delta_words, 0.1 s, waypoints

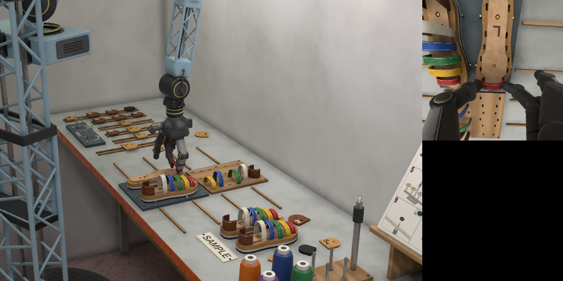R -117 944 2199, 0 100 0, -48 0 88, 41, tips 0 -34 176, 30 95 176, 0 30 178, -30 108 171. Base. Camera 1020, 0 36 93, 100 -1 0

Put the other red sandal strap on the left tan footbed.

R down 2 away 4 ccw 1 close 14t500513497i500501499m500481494r500500500 B500500500
